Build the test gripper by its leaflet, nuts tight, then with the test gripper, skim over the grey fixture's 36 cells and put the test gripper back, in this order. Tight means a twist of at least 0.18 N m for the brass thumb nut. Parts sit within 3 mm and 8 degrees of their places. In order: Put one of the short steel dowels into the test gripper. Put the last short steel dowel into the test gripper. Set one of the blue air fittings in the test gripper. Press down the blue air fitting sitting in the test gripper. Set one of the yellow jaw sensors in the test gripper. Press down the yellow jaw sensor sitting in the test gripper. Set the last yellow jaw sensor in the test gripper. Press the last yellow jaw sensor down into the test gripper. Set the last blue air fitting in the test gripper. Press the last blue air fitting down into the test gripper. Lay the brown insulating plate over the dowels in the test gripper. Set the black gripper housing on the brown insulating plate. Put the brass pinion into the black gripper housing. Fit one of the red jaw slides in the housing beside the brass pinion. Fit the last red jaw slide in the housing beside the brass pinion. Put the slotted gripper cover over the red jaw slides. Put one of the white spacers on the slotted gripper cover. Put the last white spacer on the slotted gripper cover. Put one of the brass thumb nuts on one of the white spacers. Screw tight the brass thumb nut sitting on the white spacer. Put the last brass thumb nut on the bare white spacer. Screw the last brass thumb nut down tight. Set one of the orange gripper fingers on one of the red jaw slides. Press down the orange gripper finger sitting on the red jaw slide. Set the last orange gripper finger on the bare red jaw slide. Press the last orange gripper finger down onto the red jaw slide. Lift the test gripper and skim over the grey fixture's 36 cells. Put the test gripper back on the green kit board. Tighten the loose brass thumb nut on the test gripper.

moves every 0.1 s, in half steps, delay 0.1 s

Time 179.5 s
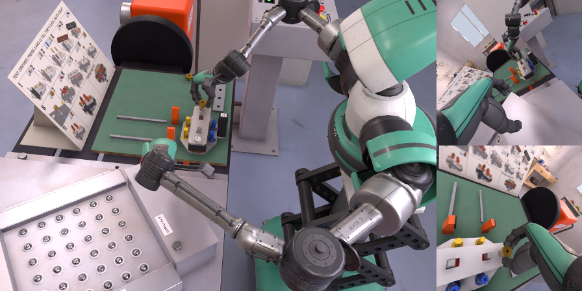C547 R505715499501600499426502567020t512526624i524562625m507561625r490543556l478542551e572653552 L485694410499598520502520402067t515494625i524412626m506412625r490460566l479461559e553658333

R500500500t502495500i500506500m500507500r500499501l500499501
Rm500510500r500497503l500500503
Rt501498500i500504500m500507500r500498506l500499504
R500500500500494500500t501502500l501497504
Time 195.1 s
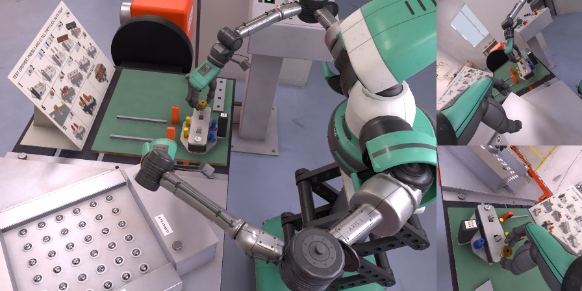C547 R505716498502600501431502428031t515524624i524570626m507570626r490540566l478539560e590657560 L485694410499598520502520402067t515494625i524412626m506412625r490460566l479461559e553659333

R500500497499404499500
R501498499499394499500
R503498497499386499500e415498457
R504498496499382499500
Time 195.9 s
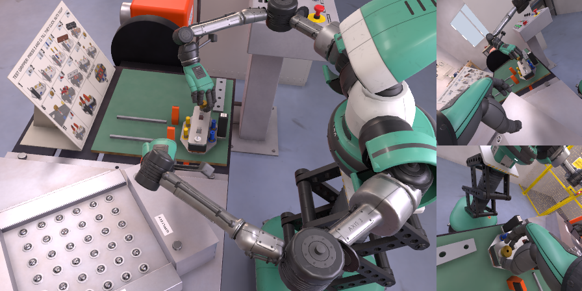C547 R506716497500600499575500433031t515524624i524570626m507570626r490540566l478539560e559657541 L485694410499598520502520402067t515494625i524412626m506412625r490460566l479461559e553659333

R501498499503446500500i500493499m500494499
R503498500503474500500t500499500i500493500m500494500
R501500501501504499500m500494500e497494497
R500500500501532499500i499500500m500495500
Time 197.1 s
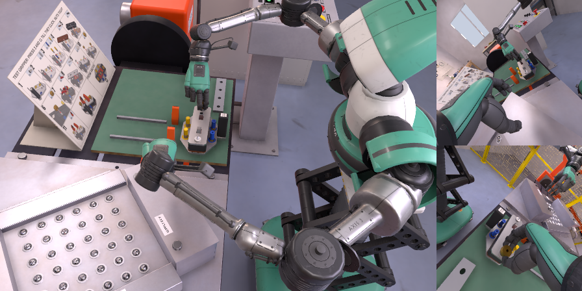C547 R505716498502600501478501402016t513528624i525560626m506558625r491540561l480539556e583657558 L485694410499598520502520402067t515494625i524412626m506412625r490460566l479461559e553659332

R501498501500594503500r500500497l500500498
R501498501500590503500
R501500501500586503500t504513497r499501498l500501498
R501500501501584501500
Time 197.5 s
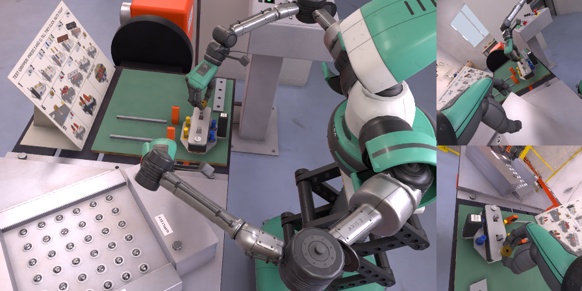C547 R505716498501600500421501439016t514528624i525560626m506558625r491540558l479539553e592657561 L485694410499598520502520402067t515494625i524412626m506412625r490460566l479461559e553659333

R503500500500588500500
R503500500500594500500t505513497i497490497r500501499l500501499e472490491
R503500500500600500500
R501500499503610500500
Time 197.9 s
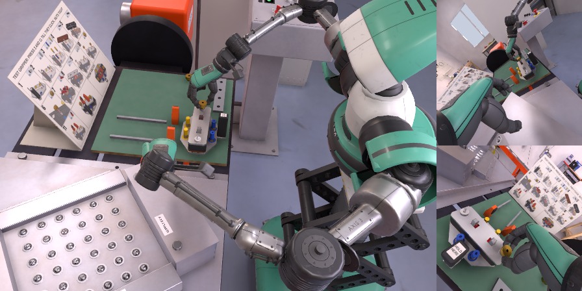C547 R505716499502600499400502501016t514528624i524560626m506558625r490541557l478541552e587656560 L485694410499598520502520402067t515494625i524412626m506412625r490460566l479461559e553659333

R501500499503604500500t502507499i499495499m500497499e412482460
R501498499503582500500t499500500i501500500m500501500l500499500
R500498497503552500500t500499500i501501500
R500500497503524500500t500499500i500502500m500502500
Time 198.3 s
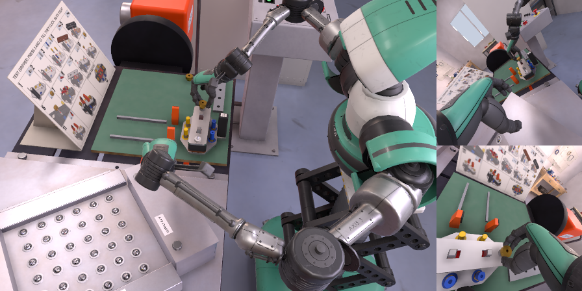C547 R505716499501600499422502563018t513526624i524561626m506559625r490541557l478541552e573654553 L485694410499598520502520402067t515494625i524412626m506412625r490460566l479461559e553659333

Rt501498500i500503500m500502500
Rt501498500i500503500m500503500
Rt502495500i500508500m500510500r500500503l501499502
Rt501497500r500499504l501499505
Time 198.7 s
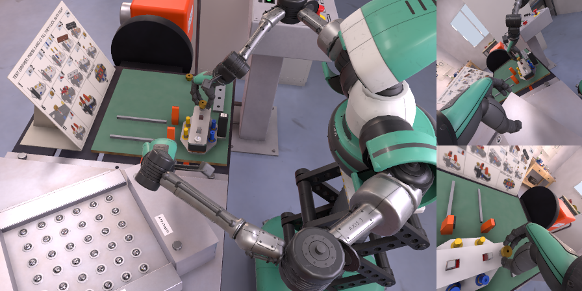C547 R505716499501600500426501567024t514524624i525564626m506562625r490541557l478540552e572653552 L485694410499598520502520402067t515494625i524412626m506412625r490460566l479461559e553659333

Rt501499500m500506500r500499503
Rt500502500i499501499r500499505
R501498501500484500500r500500504l500500502
R500498500500462500500r500500504l500500502
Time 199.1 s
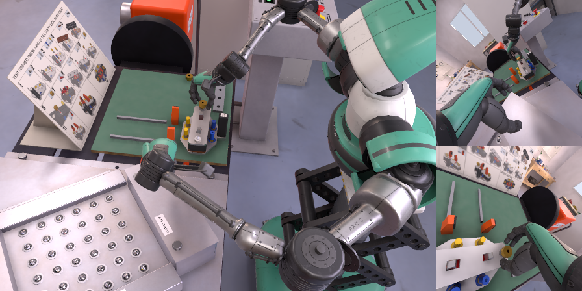C547 R505716499501600500425501566032t515523624i524570625m506570625r490540562l479539557e573654552 L485694410499598520502520402067t515494625i524412626m506412625r490460566l479461559e553659333

R500498500500432500500t500501500
R500500500499404499500r500500502l500500502
R501500499497394500500
R500498500499398501500e562506523
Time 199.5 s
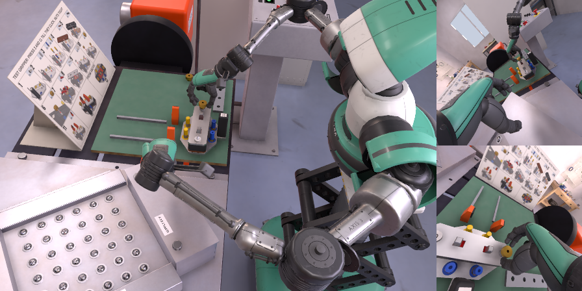C547 R505716498503600500401503516031t515524624i523570625m506570625r490540566l478539559e587656559 L485694410499598520502520402067t515494625i524412626m506412625r490460566l479461559e553659333

R499498499500404503500
R499498499497410503500
R500498500497414500500
R500498500497414500500
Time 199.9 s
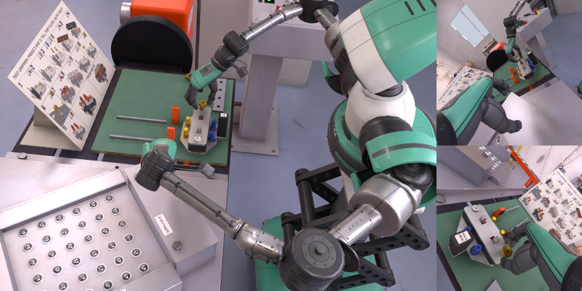C547 R505716498501600501414502449031t515524624i523570625m506570625r490540566l478539559e592657561 L485694410499598520502520402067t515494625i524412626m506412625r490460566l479461559e553659332

R501498499497412500500
R500498500499410499500
R500500497499402499500e435492474
R501500496499390499500
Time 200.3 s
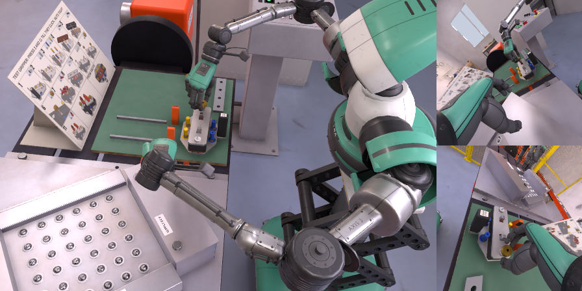C547 R505716498501600501463501407031t515524624i523570625m506570625r490540566l478539559e583657558 L485694410499598520502520402067t515494625i524412626m506412625r490460566l479461559e553659333

R503498497499384499500
R504500496499382499500
R503500497500382500500e411496436
R503500497501382499500t500501500m501499500
